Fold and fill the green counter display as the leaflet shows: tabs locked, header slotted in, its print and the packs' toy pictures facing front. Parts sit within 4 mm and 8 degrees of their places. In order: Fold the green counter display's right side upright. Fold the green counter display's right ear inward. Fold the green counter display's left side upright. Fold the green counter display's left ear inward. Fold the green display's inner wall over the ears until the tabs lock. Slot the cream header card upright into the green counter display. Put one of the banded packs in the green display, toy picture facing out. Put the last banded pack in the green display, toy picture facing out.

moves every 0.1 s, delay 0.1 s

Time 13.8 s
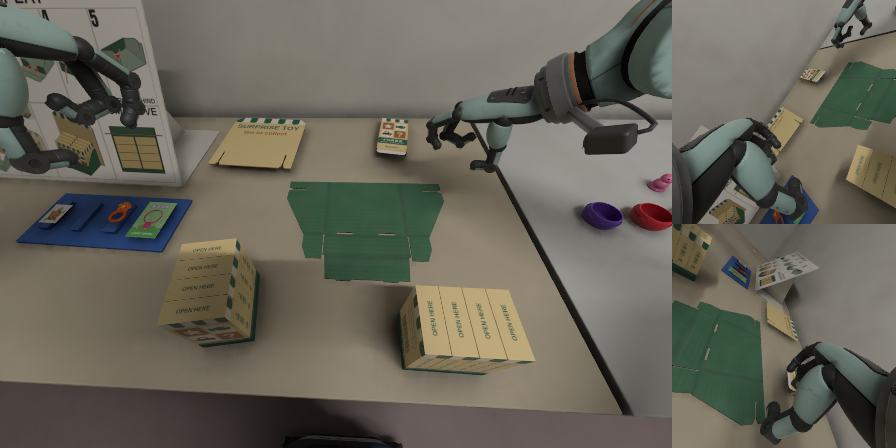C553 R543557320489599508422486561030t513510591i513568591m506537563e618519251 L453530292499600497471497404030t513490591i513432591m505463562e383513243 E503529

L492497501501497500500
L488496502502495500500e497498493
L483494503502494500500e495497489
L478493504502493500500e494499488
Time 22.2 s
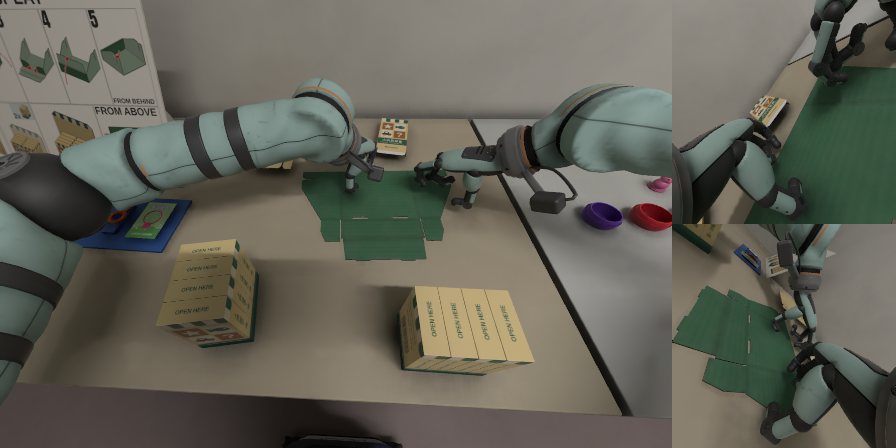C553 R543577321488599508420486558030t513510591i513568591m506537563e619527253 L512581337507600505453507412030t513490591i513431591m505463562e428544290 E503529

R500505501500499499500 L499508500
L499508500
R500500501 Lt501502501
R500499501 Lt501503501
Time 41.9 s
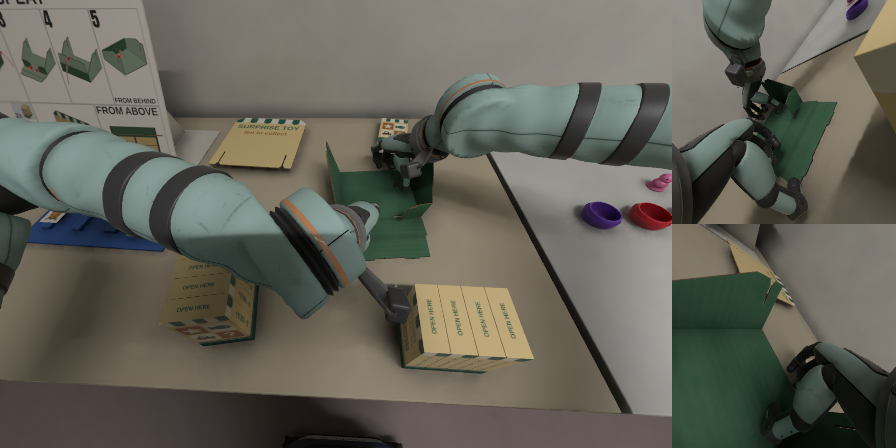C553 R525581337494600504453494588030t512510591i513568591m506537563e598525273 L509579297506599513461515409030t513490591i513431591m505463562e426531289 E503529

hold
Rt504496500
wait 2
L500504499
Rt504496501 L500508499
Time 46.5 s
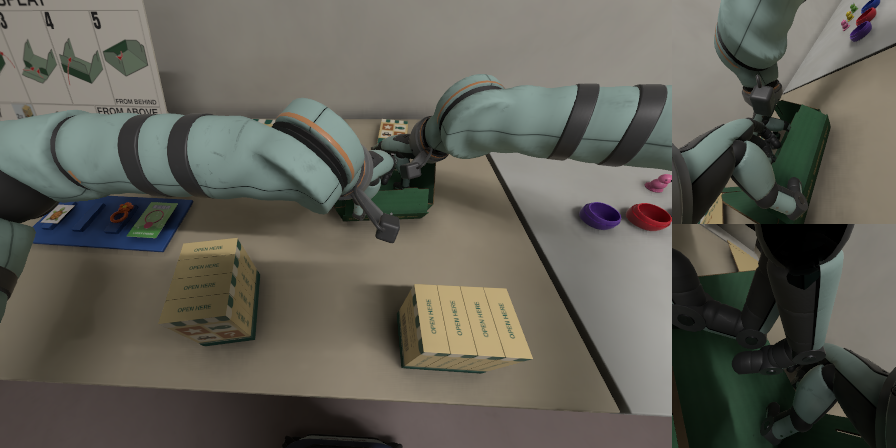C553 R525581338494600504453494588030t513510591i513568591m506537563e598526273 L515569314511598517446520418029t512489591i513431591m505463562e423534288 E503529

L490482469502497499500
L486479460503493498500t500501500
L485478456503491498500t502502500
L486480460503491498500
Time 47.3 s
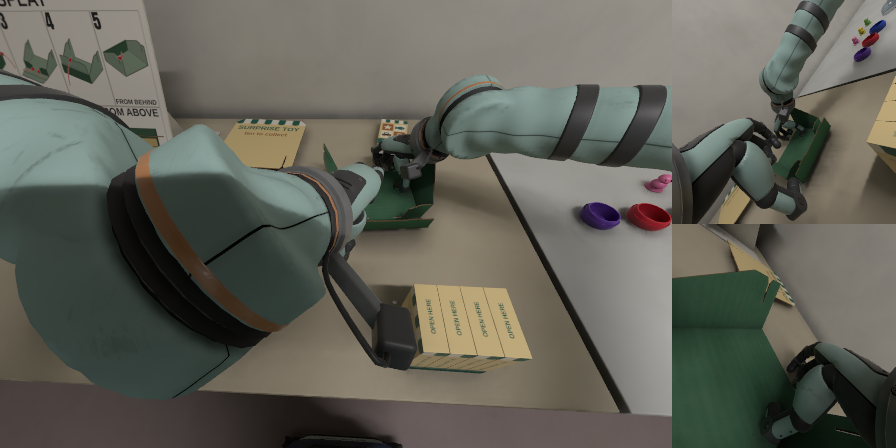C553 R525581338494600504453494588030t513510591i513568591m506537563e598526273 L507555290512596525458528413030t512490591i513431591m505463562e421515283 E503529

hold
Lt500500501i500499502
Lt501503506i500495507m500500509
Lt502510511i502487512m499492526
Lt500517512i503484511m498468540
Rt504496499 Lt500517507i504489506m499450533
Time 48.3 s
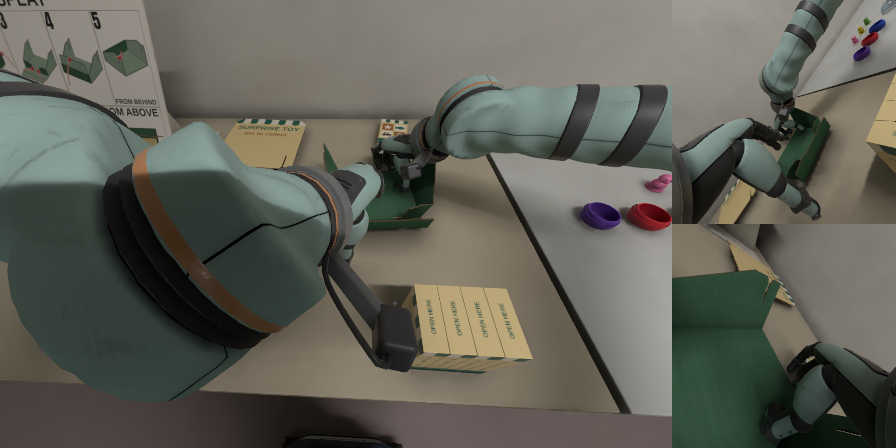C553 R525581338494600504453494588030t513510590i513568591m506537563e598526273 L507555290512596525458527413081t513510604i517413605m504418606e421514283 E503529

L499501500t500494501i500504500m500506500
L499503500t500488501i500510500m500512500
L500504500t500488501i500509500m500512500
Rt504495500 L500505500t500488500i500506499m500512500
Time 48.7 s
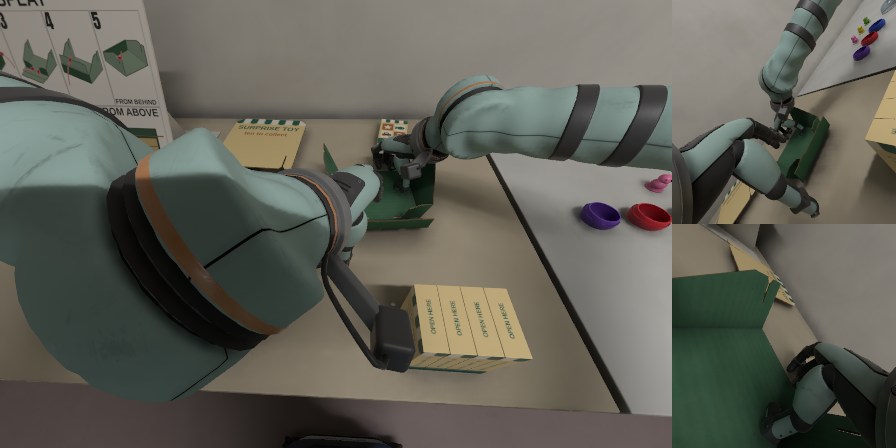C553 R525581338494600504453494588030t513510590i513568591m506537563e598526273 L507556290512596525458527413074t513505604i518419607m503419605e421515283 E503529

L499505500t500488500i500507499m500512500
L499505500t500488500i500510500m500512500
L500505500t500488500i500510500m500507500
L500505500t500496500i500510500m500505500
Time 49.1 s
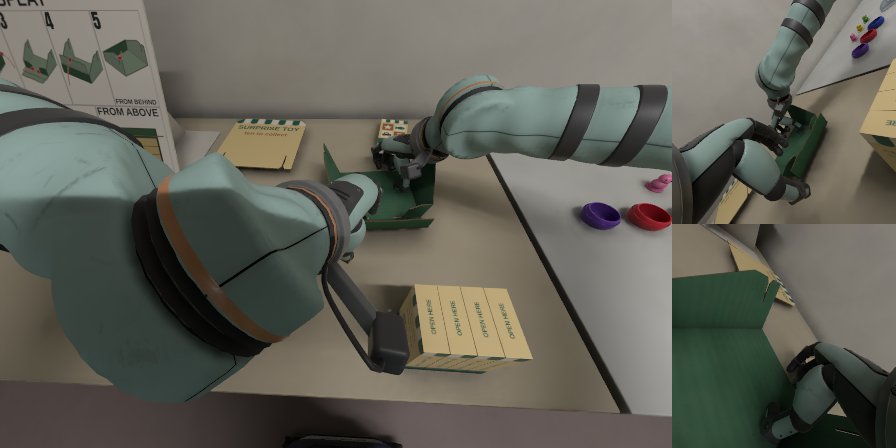C553 R525581338494600504453494588030t513510591i513568591m506537563e598526273 L507559290512596525458528413047t513490605i518430606m503433605e422516284 E503529

L500505500t500497500i500505500m500504500
L499505500t500497500i500504500m500503500
L499505500500501500500t500494499i500505499m500502499
L500505501t500499500i500501500m500501500
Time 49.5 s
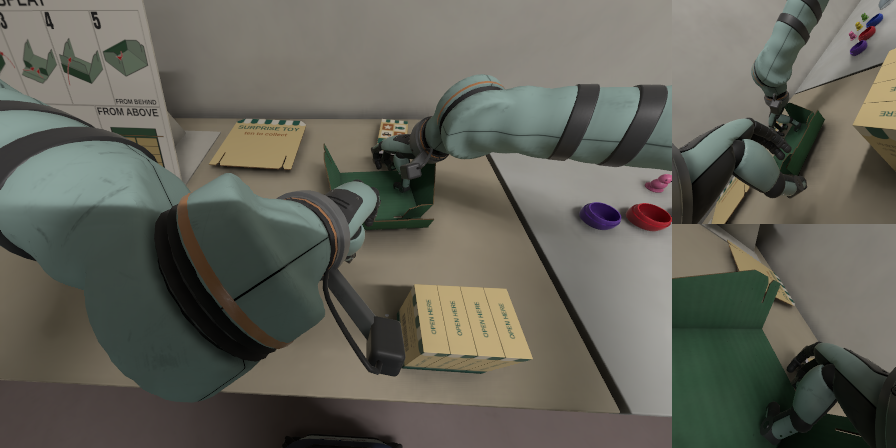C553 R525581338494600504453494588030t513510591i513568591m506537563e598526273 L507561290512596525458527413033t513484605i518438606m504439605e422518285 E503529

L500505501t500499500
L499505500
L499505500
L500505500m500499500
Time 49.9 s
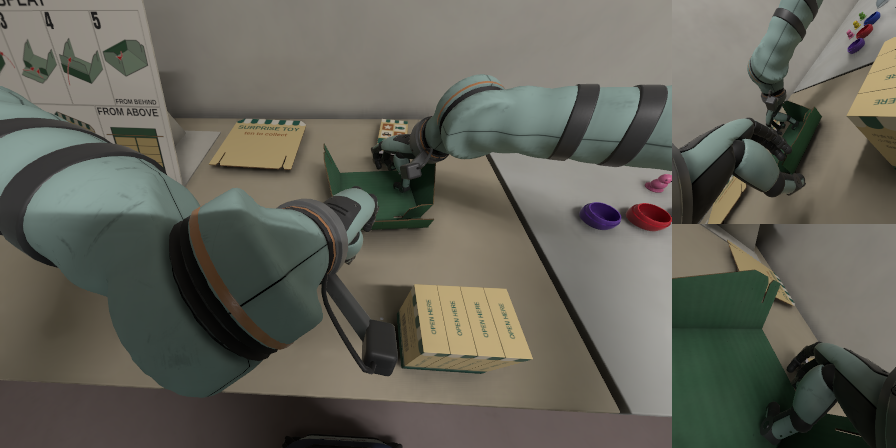C553 R525581338494600504453494588030t513510591i513568591m506537563e598526273 L507564290512596525458527414030t513482604i518440606m504440605e422520285 E503529

L499511500501502499500
L498522501502507499500
L495522508502512499500
L492510519500516500500
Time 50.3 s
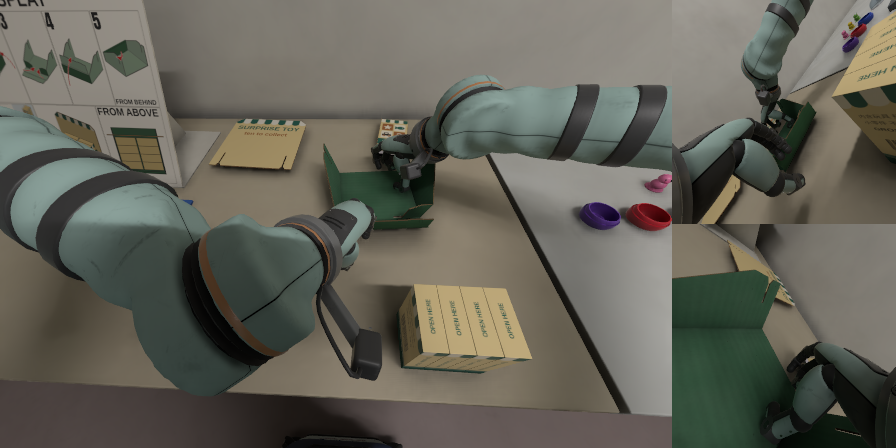C553 R525581338494600504453494588030t513510591i513568591m506537563e598526273 L506570291514596526454529416030t513482605i518439606m504439605e420527286 E503529

L492498526498518501500
L494492525497518502500
Rt504496499 L495490523497518503500
L496491523497518503500
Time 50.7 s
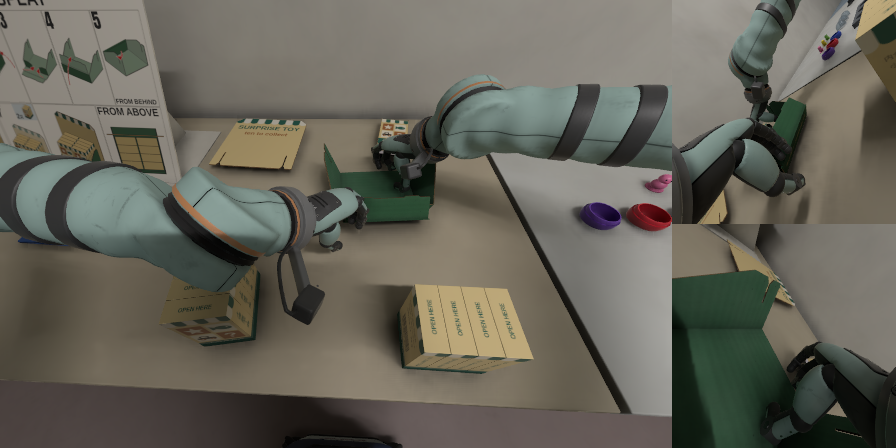C553 R525581338494600504453494588030t513510591i513568591m506537563e598526273 L504571300518596519433526430030t513482605i518439606m504439605e406533281 E503529

L496493521497518502500e493497495
L496495517498519502500e496498497
L497497514500519501500
L497499512501518499500
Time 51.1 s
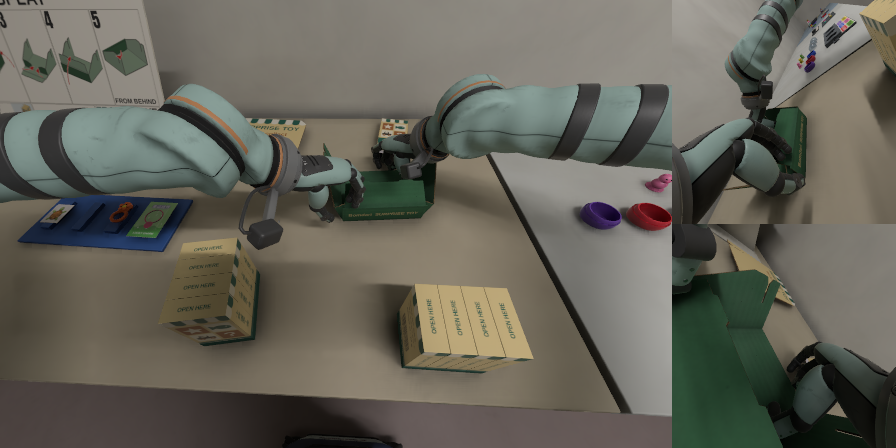C553 R525581338494600504453494588030t513510590i513568591m506537563e598526273 L502568308518598510415521451030t513482605i518439606m504440605e402531279 E503529

L497501510501517496500
Rt503495500 L497502508502517494500
L498503506503515492500m499498501
L502503504503513490500
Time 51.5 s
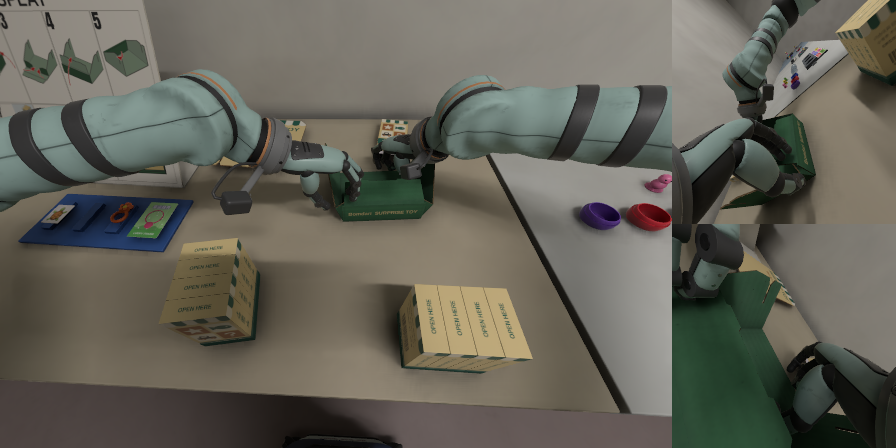C553 R525581338494600504453494588030t513510590i513568591m506537563e598526273 L501568313526596506407526475030t513482605i518439606m504440605e400537278 E503529

L507503503502509490500
L512503502501505493500
L512503503501501496500
L507503504500500499500
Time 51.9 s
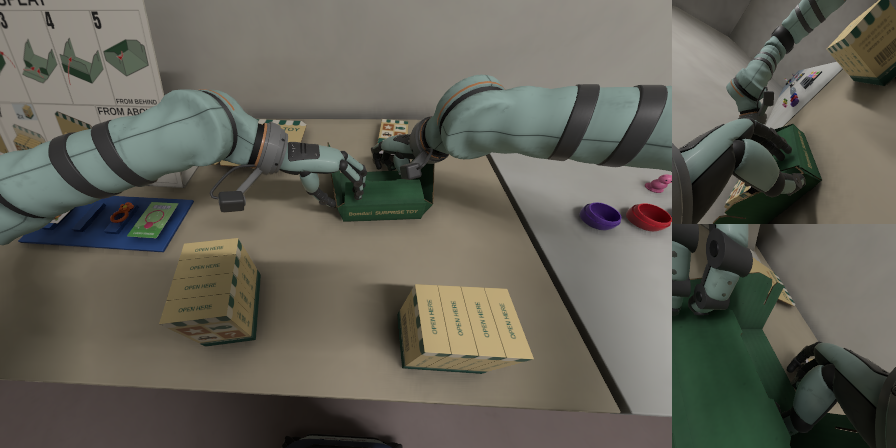C553 R525581338494600504453494588030t512510591i513568591m506537563e598526273 L504569314539592505409540489030t513482605i518439606m503439605e401547279 E503529

L502504504
Rt505496499 L501506504
R500503499501499501500 Lt499498500
R500493499501497501500 L501503501t499497500
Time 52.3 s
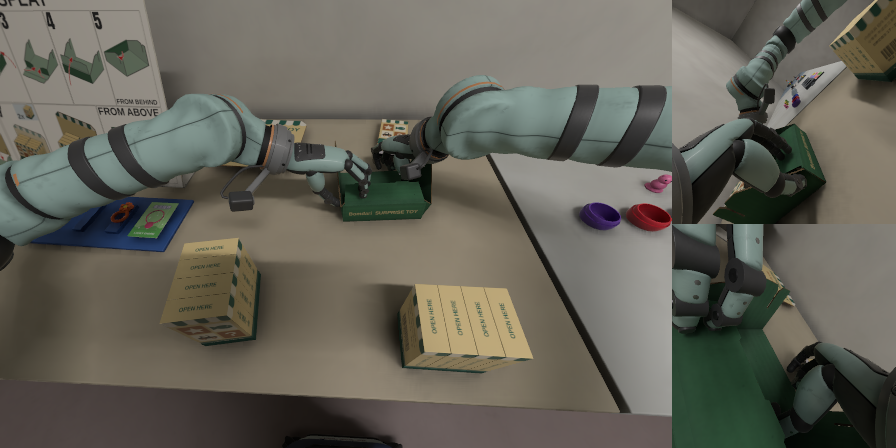C553 R525581338494600504453494588030t512510591i513568591m506537563e598526273 L505570316541591505409541489032t513484605i518439606m503439605e402549280 E503529

R501479500504496501500 Lm501500500
R501465501509495502500t499500499 Lm501502500
R504458501510494503500t497502499
R509456501509492504500 L501501497t499498499m500503499
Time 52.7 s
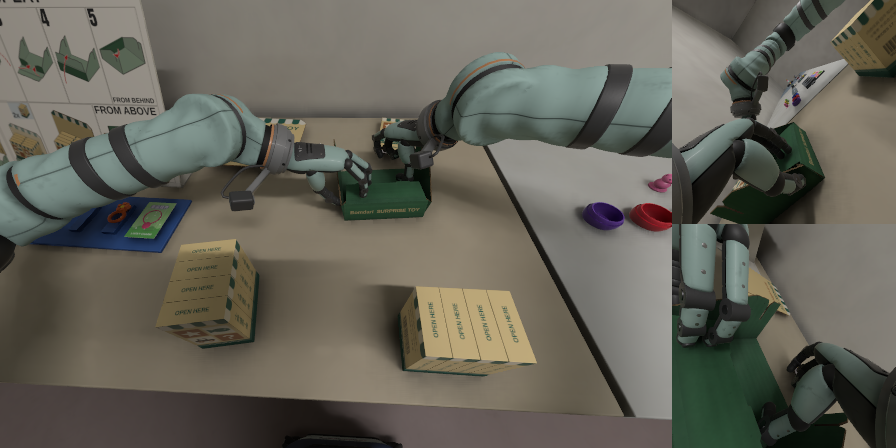C553 R525573337492599510448488584033t516507591i513568591m506537563e600523270 L505570316541591505410541489032t513483605i518439606m503437606e402548279 E503529

R519464501508491505500t498502500 Lm500504499
R533479501507491506500 Lt500498499
R536496500506491506500 Lm500505500
R527511500506492505500
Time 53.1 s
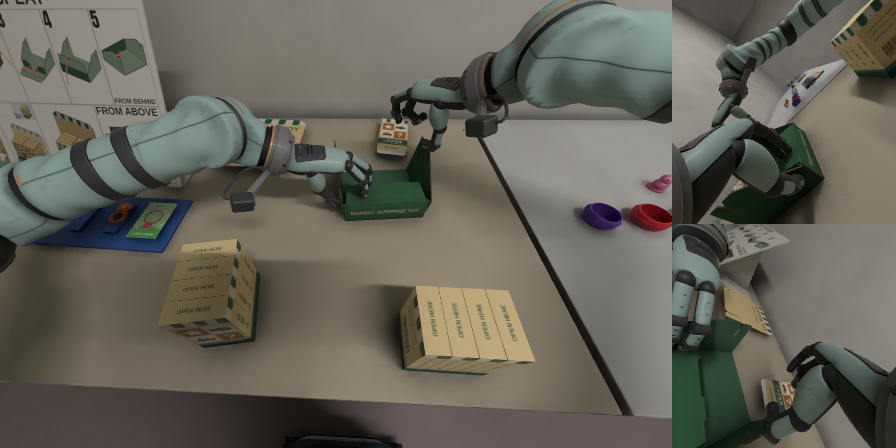C553 R533558339483596520439474575030t513510591i513568591m506537563e609523263 L505571316541591505410541489032t512482604i518439606m503437605e402548279 E503529

R514520500504495504500e510515494 Lt500497500
R501522499 Lm500505499
R493515499
R492505499 Lt501496500
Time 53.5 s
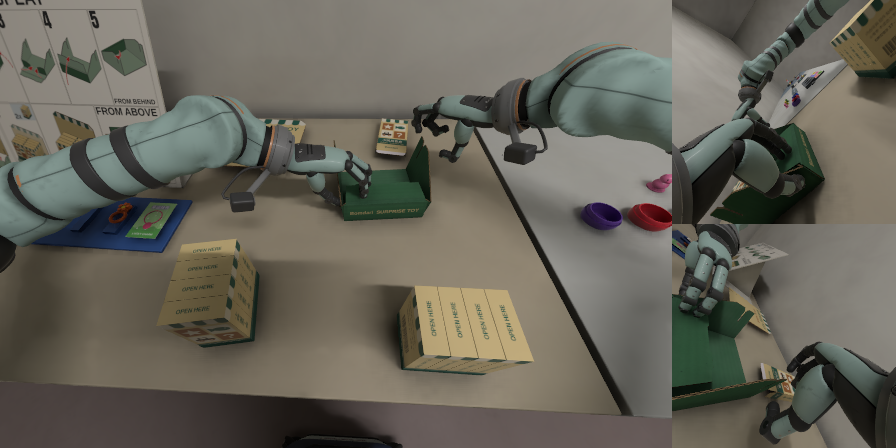C553 R540565339476594525435466568030t513510591i513568591m506537563e615528258 L505571316541591505409541489032t512483604i518439606m503438606e402548279 E503529

R491497499 Lm501506499
R486493498
R484493498 Lm500506498
R485495499 Lm500506498
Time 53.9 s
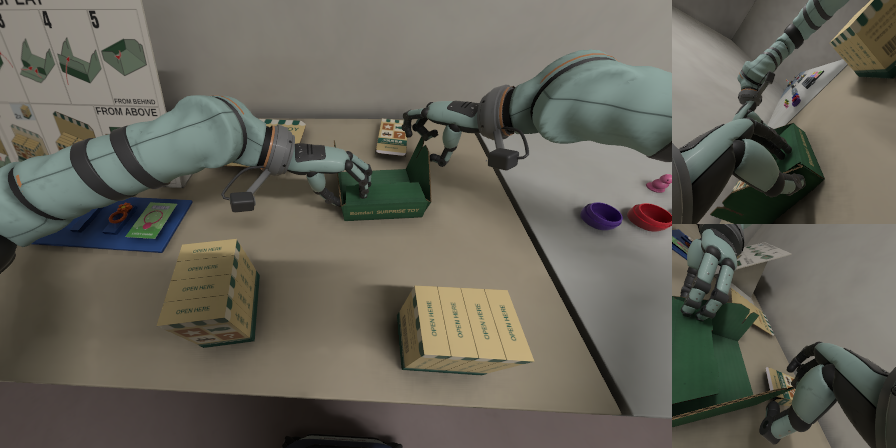C553 R536565339476594524435466568030t513510591i513568591m506537563e613528261 L505571316541591505409541489031t512482605i518439606m504438606e402548279 E503529

R489497499t499500500 Lt501497499
R494498498
Lm500502500
R499499499 Lt501500500
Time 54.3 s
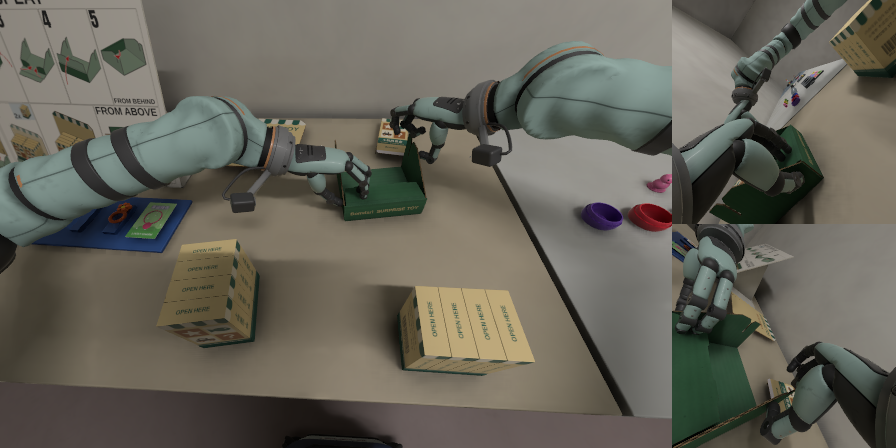C553 R531564339476594524435466568030t512510591i513568591m506537563e611527262 L505571316540591505409541489027t513480604i518439606m504442604e402548279 E503529

Rt501500500 Lm500501500
Rt500500499 Lt500501500m500500501
hold
Lm500499501
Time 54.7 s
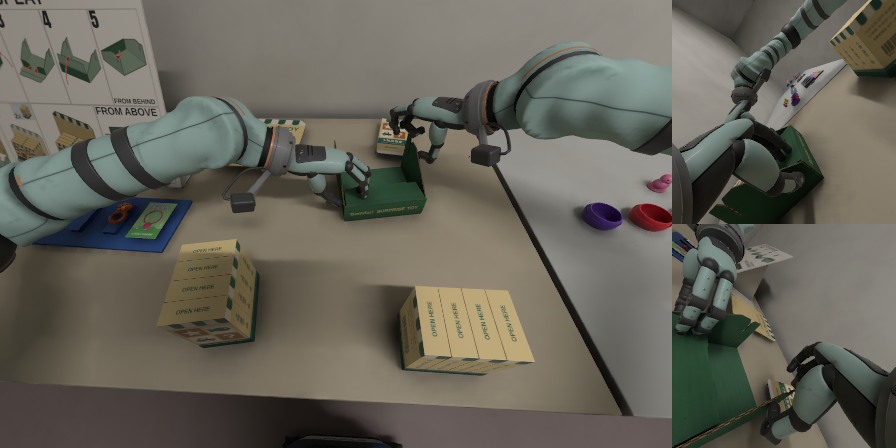C553 R531564339476594524435466568030t512510591i513568591m506537563e611527263 L505571316540591505409541489027t513480604i518439606m504442604e402548279 E503529

Rt501499500 Lt500501501m500498501
R500498498
Lm500497500
hold
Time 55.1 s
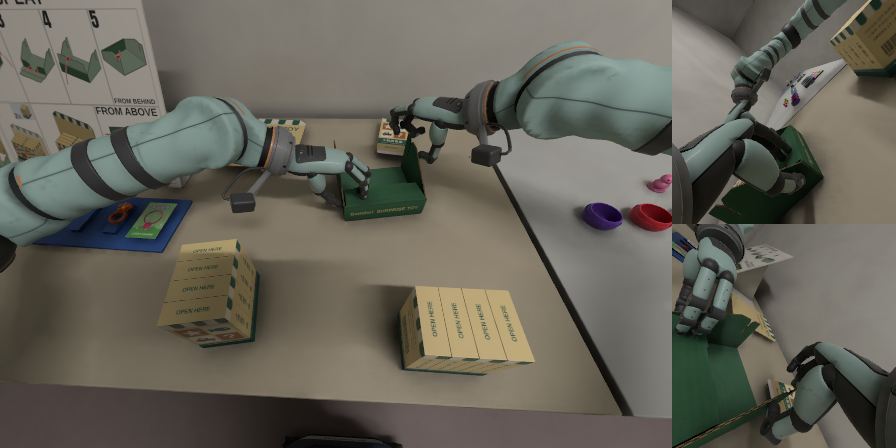C553 R531564339476594524435466568030t513510591i513568591m506537563e611527262 L505571316540591505409541489029t513482605i518439606m504442605e402548279 E503529

Lm499497501
hold
hold
L501499499m500498500
L502499499
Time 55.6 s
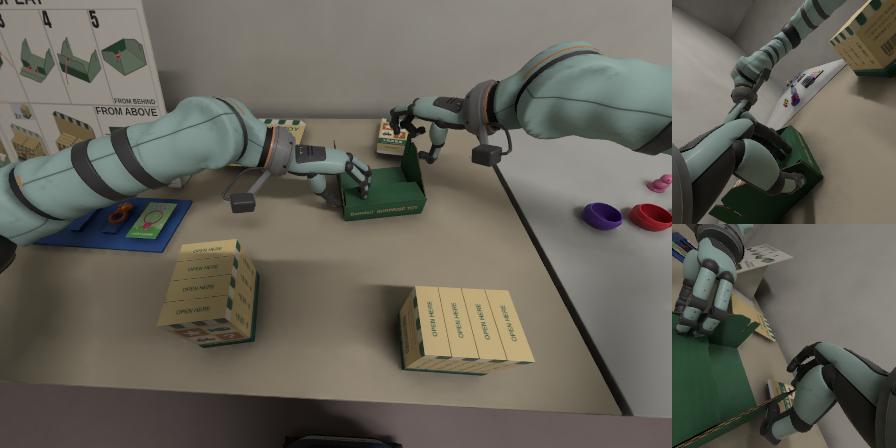C553 R531564339476594524435466568030t513510591i513568591m506537563e611527262 L505571316540591505409541489030t513482605i518439606m503439606e402548279 E503529

L503499499
Lt500500499
Rt500501500 L501499499m501500500
R499499498 L500499499500499500500t499500499
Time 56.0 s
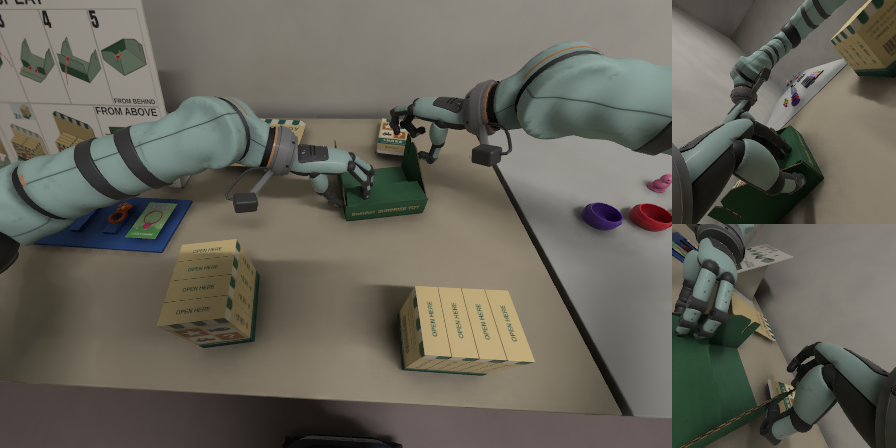C553 R531564339476594524435466568030t513510591i513568591m506537563e611527262 L506571316540591505409540489031t513482605i518439606m503438605e403548279 E503529

L500500500500496502500m500501501
L499501501500492504500
L500500501498492510500
L501499500497494515500i500501499
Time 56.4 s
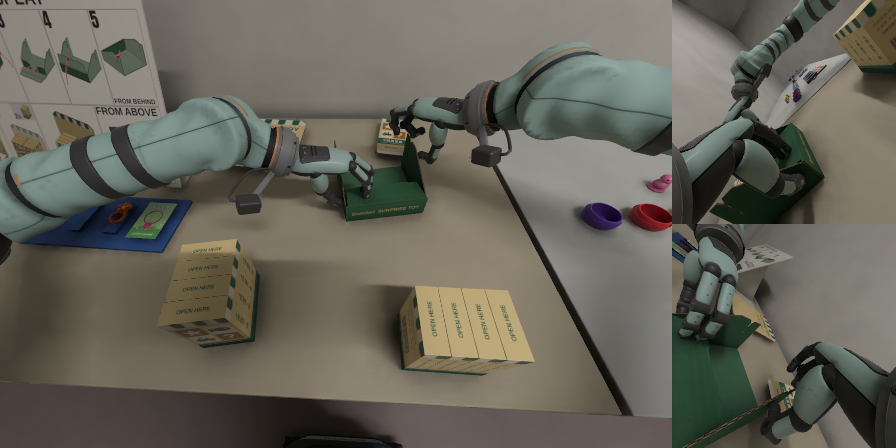C553 R531564339476594524435466568029t512510591i513568591m506537563e611527263 L506571316537592507409538483031t512482604i518438606m503438606e402546280 E503529

L502498500496494517500i500502499m500501499
Rt501499500 L502497499496493517500e520472508
L502496498496492516500i500503500
L503496498495492516500
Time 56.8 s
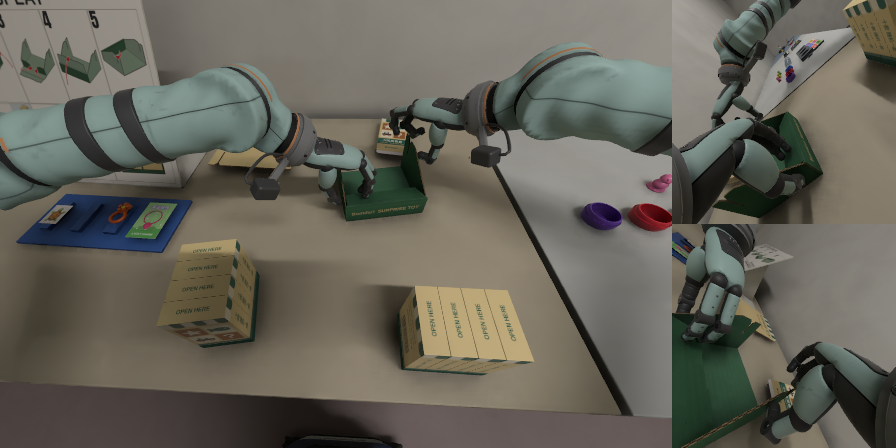C553 R531564339476594524435466568030t513510591i513568591m506537563e611527263 L506571316514599504405515472031t512482604i518438605m503440605e409534283 E503529

L503496498494490515500
L503496498495489513500i500502500
L502497497496486510500
L502498497497483507500
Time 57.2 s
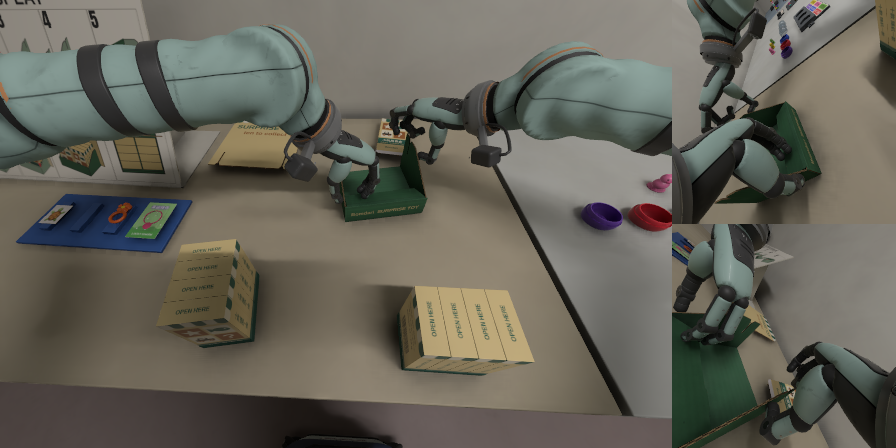C553 R531564339476594524435466568030t513510591i513568591m506537563e611527262 L506570316492600496410491458030t512482604i518440605m503440605e419523285 E503529

L502498497499482503500
L502499497500482500500
L501499497500482500500i500499500
L501499497500482500500i500497500
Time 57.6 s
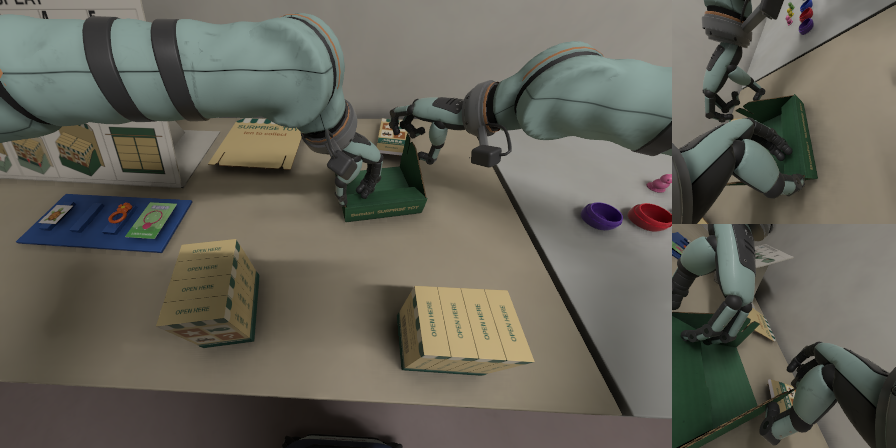C553 R531564339476594524435466568030t513510591i513568591m506537563e611527262 L507569315488599490425485436028t512482604i518442605m503440605e423517284 E503529

Rt500501500 L502500497501482499500i500497501
L502501497501482499500t500498501i500501501m500503500
L502502497502482499500t500496501i500503501m500505500
L502504497504482498500i500504500
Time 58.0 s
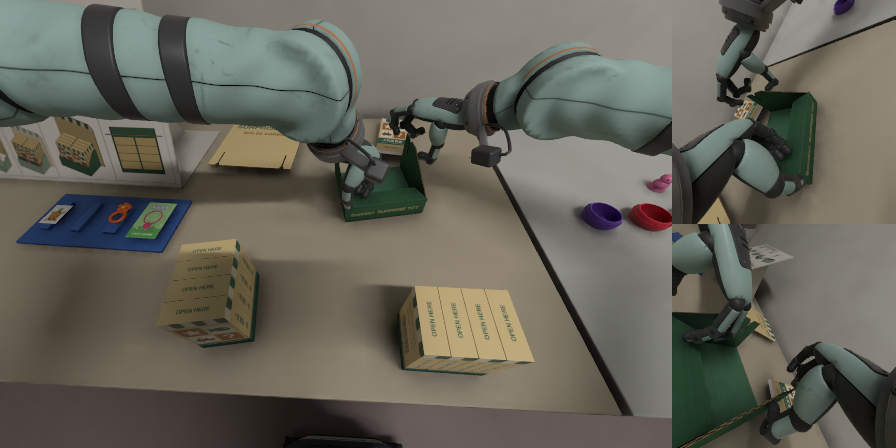C553 R531564339476594524435466568030t513510591i513568591m506537563e611527263 L508570314492599488445486418028t512482604i518442605m503440605e426512283 E503529

L502505497504482498500t500494500i500505500m500505500
L502506497504482498500t500494500i500505500m500505500
L503507497504482499500t500494499i500504500m500505500e518492499
L503507497504482500500t500499500i500499500m500505500e522490498
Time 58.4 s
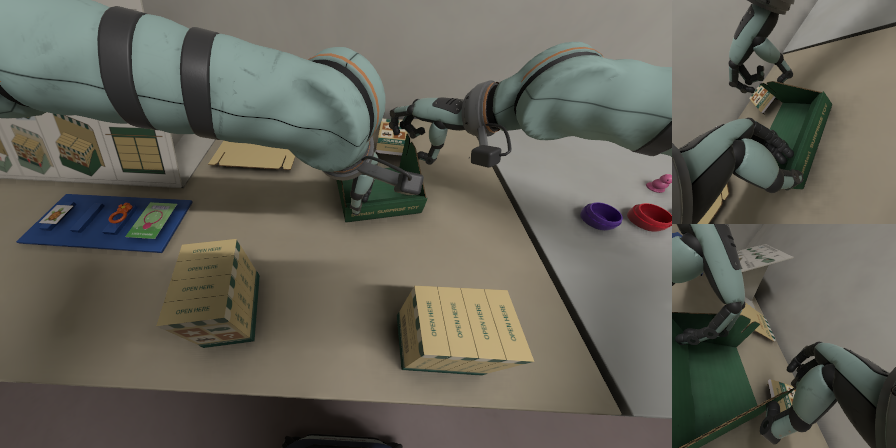C553 R531564339476594524435466568029t513510591i513568591m506537563e611527263 L510572314498600493470493405017t512476605i517447605m503446605e431508282 E503529

L503506498505482500500m500505500
L503505498505483500500m500505500
L502504498503486500500t501492498i500504499m500501499
L501503498501490500500t501490498i500506499m500501499
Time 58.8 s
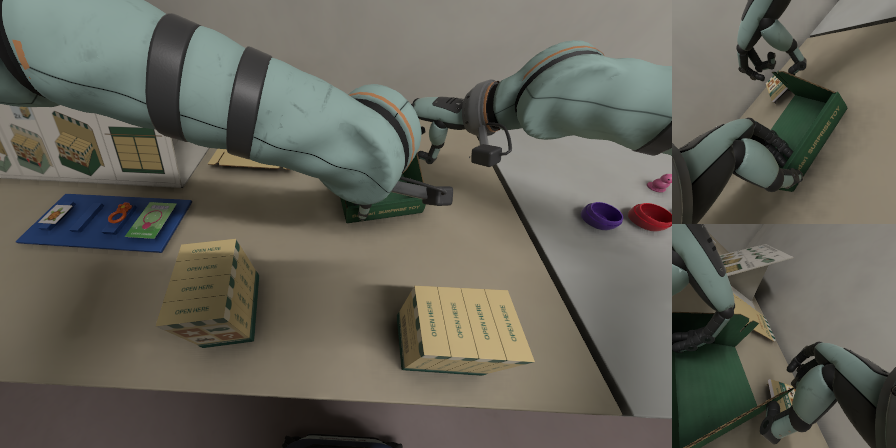C553 R531564339476594524435466568029t513510591i513568591m506537563e611527262 L511575313500600500496500400015t512476605i517447605m503451605e441503280 E503529

L500503499500494500500t501489497i500507499m500501499
L500502499i500505499m500503499
Lt501489497i500506498
Lm501504499
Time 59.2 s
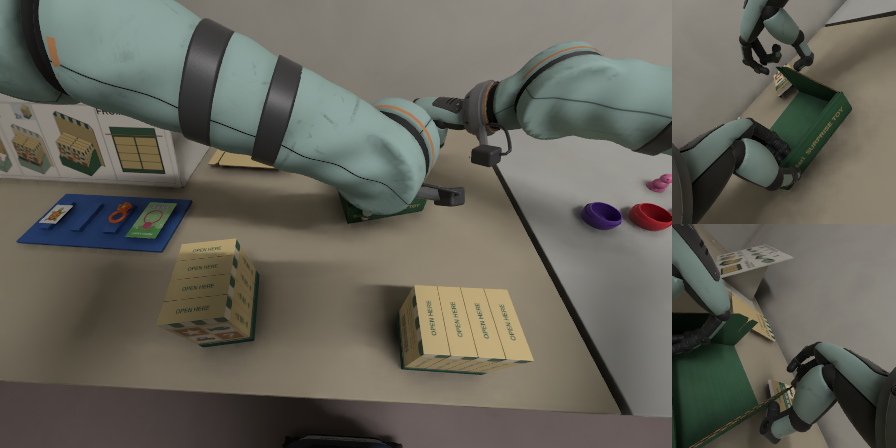C553 R531564339476594524435466568029t513510591i513568591m506537563e611527263 L512575313500600501507501400010t512473604i518450605m503451605e445502280 E503529

L500501499t502488496i500507497
L500500499t502486496
Lt502485495i499507497m500505498
hold
L499500499t502483494i499509497m500506497
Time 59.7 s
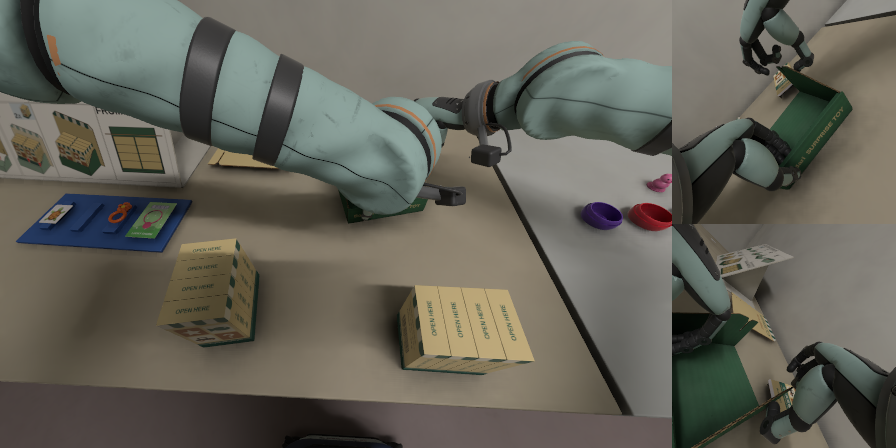C553 R531564339476594524435466568029t513510591i513568591m506537563e611527263 L512575313499600501507501400009t512473604i518451604m504451605e445502280 E503529

hold
Lt503482493i500510496
Lt503481493m500506497
Lt503480492i500511496m500507497
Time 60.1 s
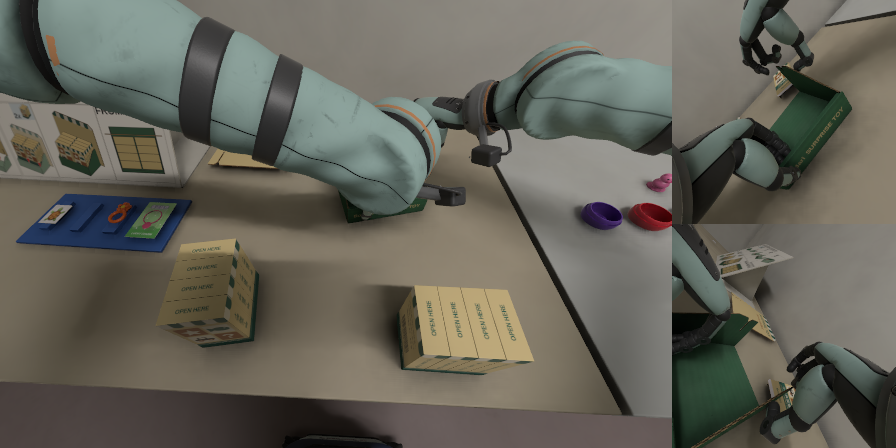C553 R531564339476594524435466568029t513510591i513568591m506537563e611527263 L512575313499600501507501400009t512473604i517451604m503452605e445502280 E503529

hold
Lt503478491i499512495
L499499499
Lt503476490i499514494m501508497
hold
Lt503474489i499515494m501509496
Rt500499500 L500499499t503473488i498515493
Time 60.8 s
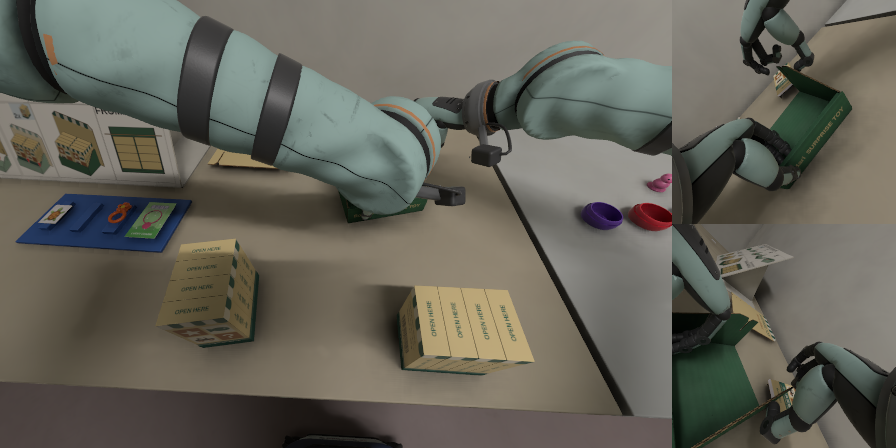C553 R531564339476594524435466568029t513510591i513568591m506537563e611527262 L511575313499600501507501400008t513472604i519451604m504452605e445501280 E503529

Lt503472487
Li497516492m500509495
Lt503471486i496516492m500509495
hold
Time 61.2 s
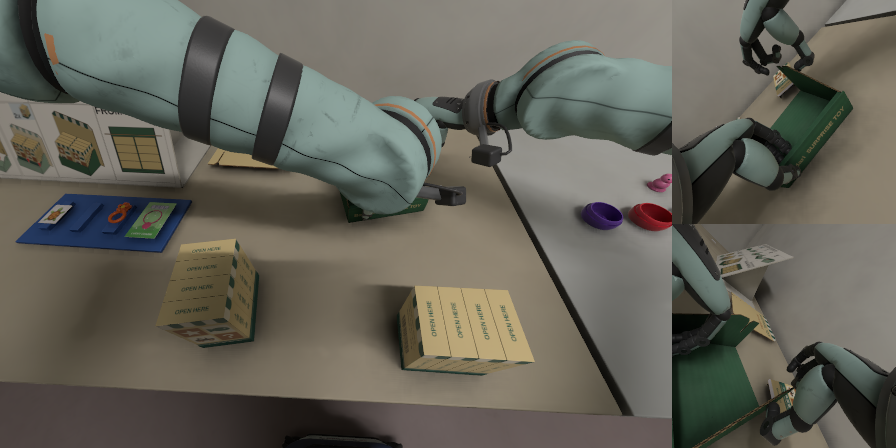C553 R531564339476594524435466568030t513510591i513568591m506537563e611527262 L512575313499600501507501400005t513471604i521453604m504453604e445501280 E503529

Li496516492m500508496
Lt503481492i498513495m500507498
Lt503484493i499511495m501506498
L499498498i499511495
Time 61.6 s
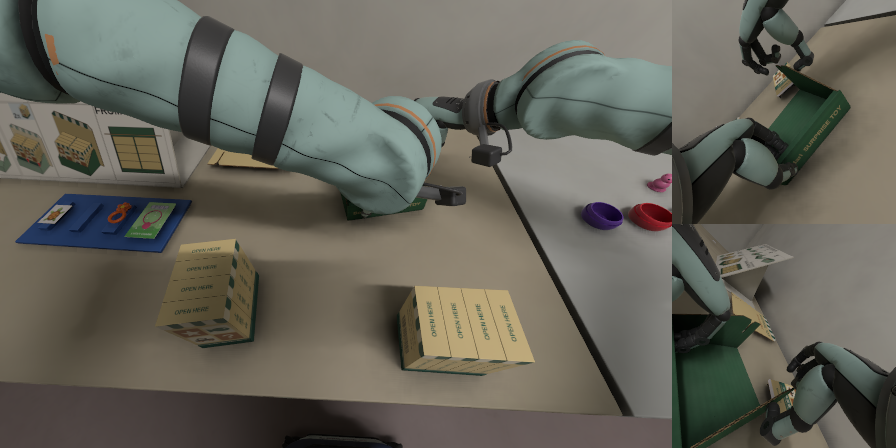C553 R531564338476594524435466568030t513510591i513568591m506537563e611527262 L512575313500600500506500400001t512468603i518454604m503455603e445502280 E503529

L498498498t504483493
hold
hold
hold
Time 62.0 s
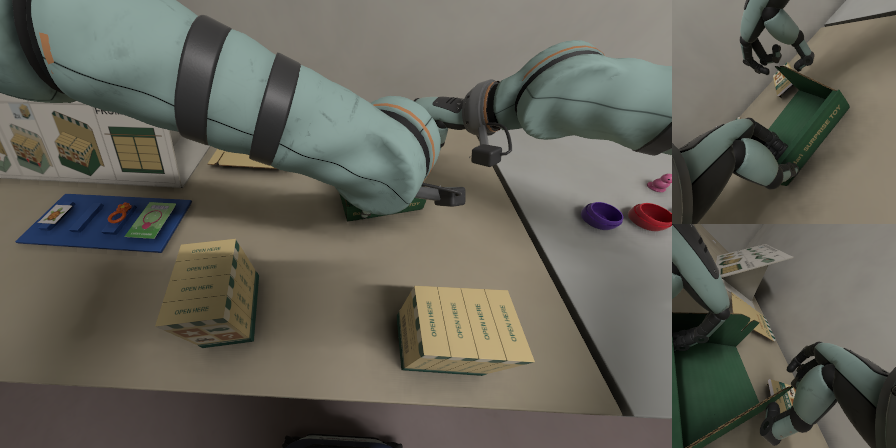C553 R531564339476594524435466568030t513510591i513568591m506537563e611527262 L511575313500600500506500400001t513468603i517454604m504455604e444501279 E503529

L499500499
L499502499
L499503499
L499504499t503481492i500512495
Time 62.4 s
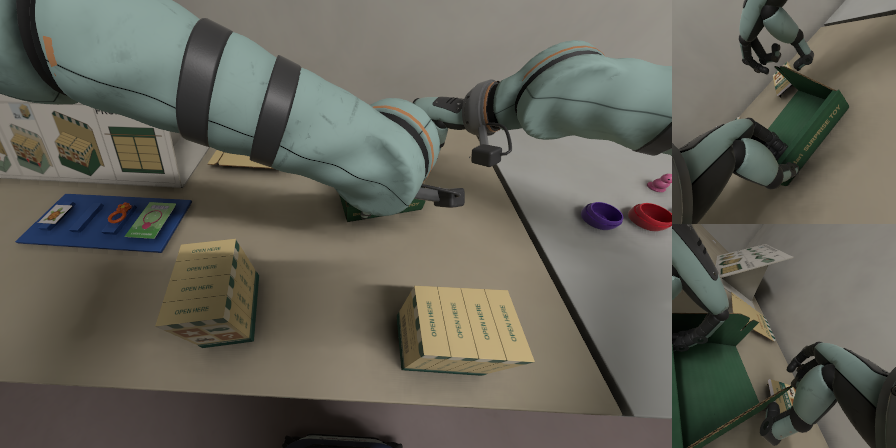C553 R531564339476594524435466568030t513510591i513568591m506537563e611527262 L511576313500600500506500400001t513468603i517454604m504455604e444502280 E503529

L499506499t503478490i500514494m500506497
L499507499t504476488i499516492m500507496
L500507499t504474487m500508496
L500508499t503473486i496515493m500507497
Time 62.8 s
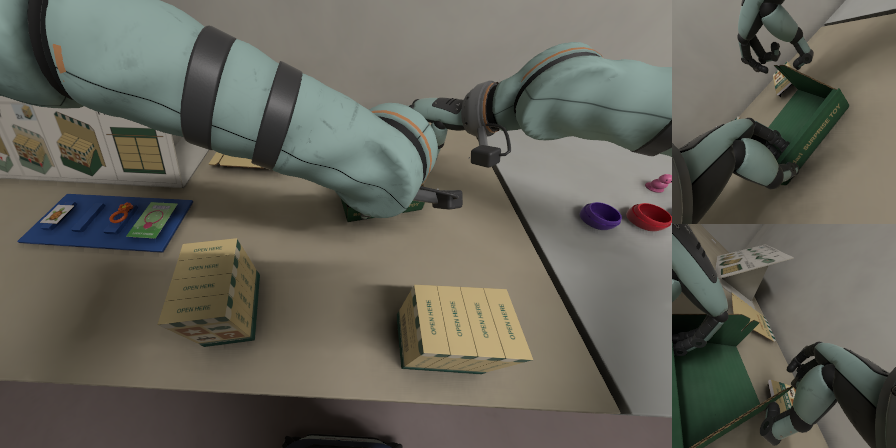C553 R531564339476594524435466568030t513510591i513568591m506537563e611527263 L511576313500600501507501400000t514468603i521454604m504456603e445502281 E503529

hold
hold
hold
hold
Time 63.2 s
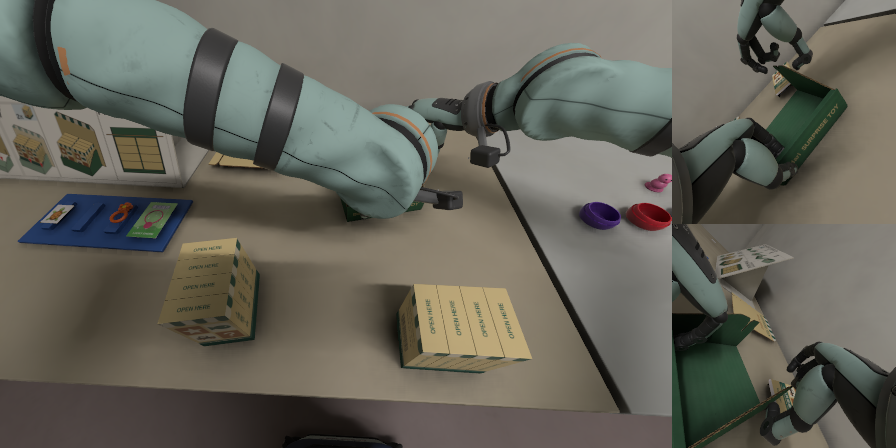C553 R531564339476594524435466568030t513510591i513568591m506537563e610527263 L512577313500600501506501400000t512467603i514454604m504455603e445503281 E503529

R501498500 L499502499499500500500t502486495i502508497m500504499
R504497501 L499499499t500501500i500501500m500501500
R503490500 L499498499i499499500m500499500
R501482499 Lt500501500i499498500
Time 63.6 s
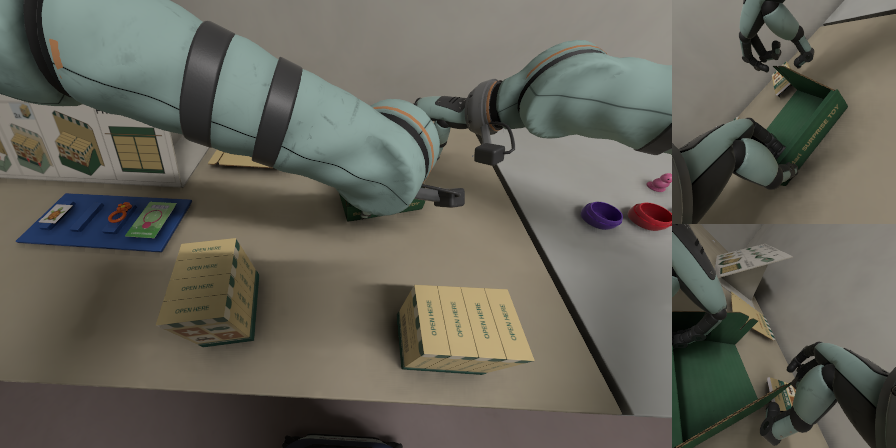C553 R532564339476594524435466568030t513510591i513568591m506537563e611527262 L512576313500600500506500400003t512469603i514453604m504454604e445502280 E503529

R500476498 Lt500501500i499498500m500498500
R499471498 L499498498t500499500i500500499m500500499
R498461498499502498500e493483501 L499494498t500505500i500494500m500494500
R498455499498505497500e489477502 L499488499t501510501i500492501m500491501
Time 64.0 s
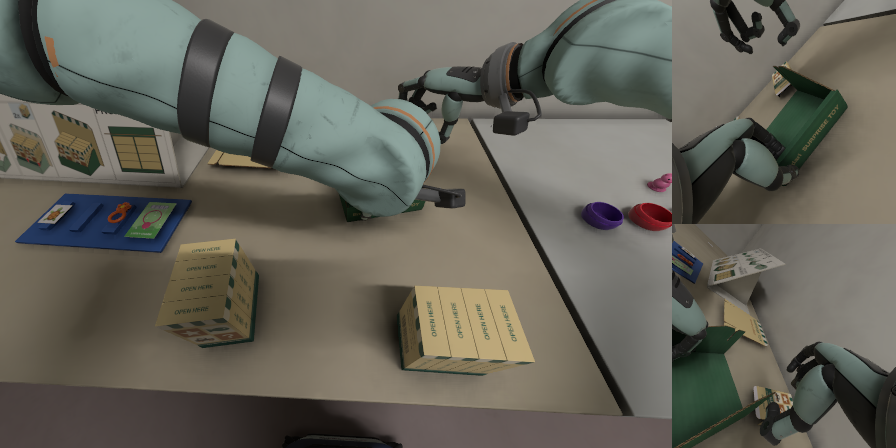C553 R532553339477594524435466569030t513510591i513568591m506537563e611524261 L512576312500600500506500400005t512470603i514452604m504452604e444502280 E503529

R497467499495509496500e486478504 L499475499t501510501i501492501m500491501e500499499
R497485499494512495500 L499464499i503494501m500494501e493488492
R499496500496508496500 L498462500
L496462501i503497500m500497500
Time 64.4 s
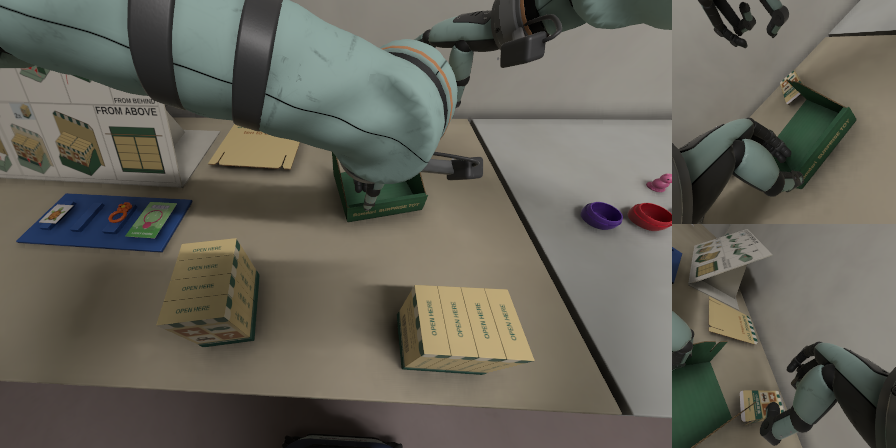C553 R532542339485597520444475579030t513510591i513568591m506537563e606514262 L511564313500600500506500400024t513480604i516443605m504443605e443498277 E503529

L479478506497500500500t500502500i501497500m500497500
L460495513494500499500i501498500
L451504516493500499500
L449505517493500500500
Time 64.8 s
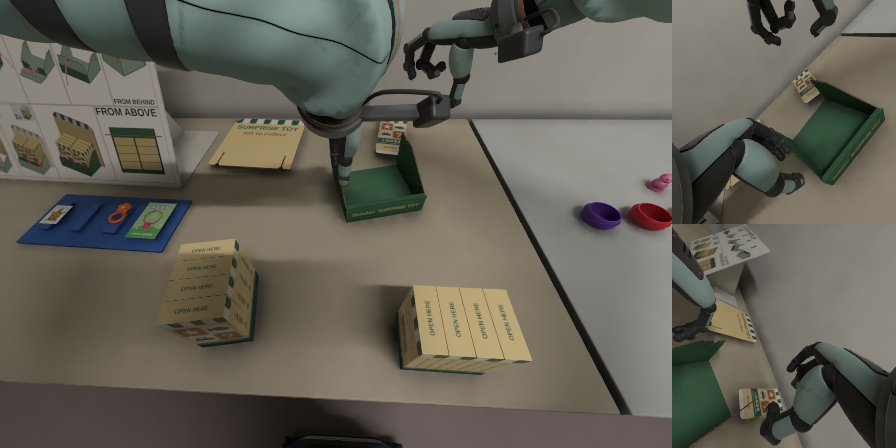C553 R532542339486597520444476579030t513510591i513568591m506537563e605513262 L500557317501600494506494400029t513481604i517440605m503440605e432495275 E503529

L451504516492500500500
L452504515492499500500
L451504516493499500500
L451504517493500500500
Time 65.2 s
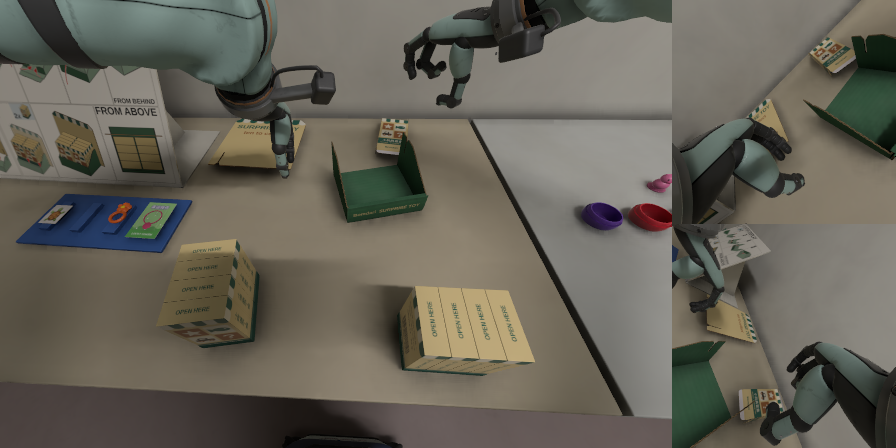C553 R532542339486597520444476579030t513510591i513568591m506537563e606513262 L478560324501598482507482402029t512481604i518440605m503440605e415502273 E503529

L451504516493500500500
L452505516493499500500
L452505516493499500500
L455504515493500500500
